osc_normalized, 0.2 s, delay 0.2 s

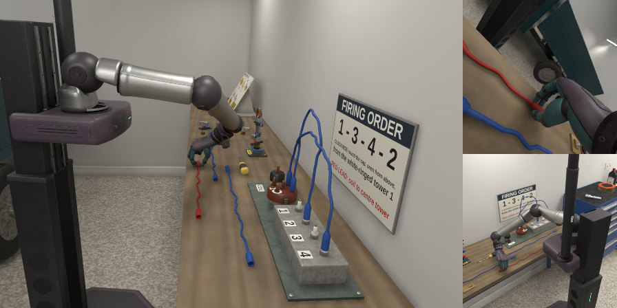R 345 372 818, -15 27 -95, -98 -13 12, 14, tips 15 30 125, 24 60 126, 7 59 126, -10 40 66, -22 40 59. Base. Camera 525 -989 1329, -3 95 -32, 100 5 5

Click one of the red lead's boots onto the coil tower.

[0.000, 0.000, 0.000, 0.000, 0.000, 0.000, 1.00, 0.012, 0.144, -0.070, -0.016, -0.063, -0.028, -0.001, -0.060, -0.031, 0.000, 0.002, -0.016, 0.003, 0.000, -0.009, 0.000, 0.000, 0.000]
